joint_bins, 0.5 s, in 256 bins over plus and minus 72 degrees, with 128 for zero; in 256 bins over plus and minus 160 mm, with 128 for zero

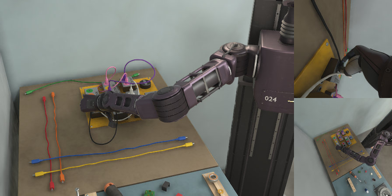R joints 87 26 114 98 -47 -8 -103, 118 -666 33, -76 -22 -62, 26 -96 3, 1, tips 12 30 104, 14 49 104, 5 37 57, -8 33 51, -18 33 46. Torso joints 571. Base. Camera 1180 -175 829, -81 -21 -55, -24 97 -1

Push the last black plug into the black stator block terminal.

132 128 126 130 126 128 127 0 127 126 129 128 129 129 128 128 126 128 129 126 128 129 126 128 128 128 128
